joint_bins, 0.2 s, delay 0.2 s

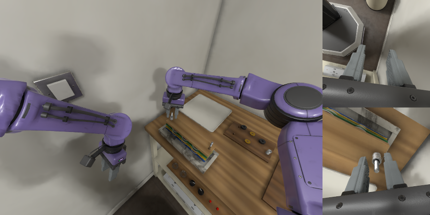R joints 116 21 64 79 -34 -95 93, 560 -82 996, 1 1 -100, 23 97 1, 29. L joints 161 1 24 128 0 -70 12, 315 179 962, -29 29 -91, 71 71 0, 39. Torso joints 725. Base. Head -3 43. Camera 133 -4 1446, 73 -4 -68, -5 -100 0

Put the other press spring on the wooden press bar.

136 160 123 157 121 128 125 79 128 128 128 127 129 127 128 106 128 128 128 128 128 128
